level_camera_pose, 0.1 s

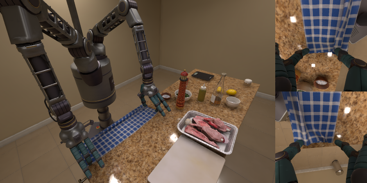R -371 730 472, 9 99 -10, 70 -13 -70, 134, tips 0 -91 230, 37 164 207, 0 71 235, -37 164 207. L 66 731 895, 7 100 -7, -70 9 71, 107, tips 0 72 232, 37 -164 206, 0 -63 235, -37 -164 207. Camera 1679, -3 53 84, 100 6 0
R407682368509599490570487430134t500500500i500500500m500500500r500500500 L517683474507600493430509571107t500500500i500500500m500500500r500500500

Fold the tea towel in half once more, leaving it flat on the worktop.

R408683367511599489570484430119t500517502 L517683473507599493430510570100t500492500
